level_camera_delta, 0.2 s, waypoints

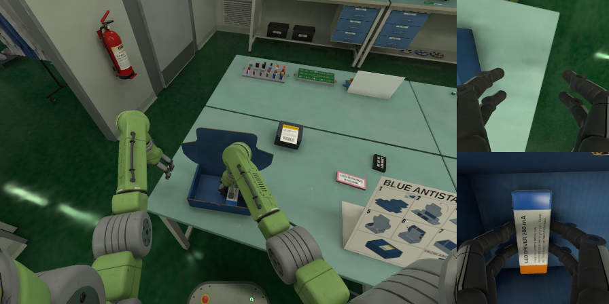R 21 754 382, -3 100 1, -99 -3 16, 42, tips 18 -29 147, 18 29 147, -18 29 147, -18 -29 147. L -280 656 421, 0 100 0, -99 0 16, 80, tips 18 48 146, 18 -48 147, -18 -48 146, -18 48 146. Base. Head 0 52. Camera 1604, 0 79 62, 100 0 0

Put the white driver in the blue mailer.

R500500500500500500507t500496500i500504500m500504500r500495500 L500500500500500500501t500501500i500500500m500499500r500500500 B500500500 E501500
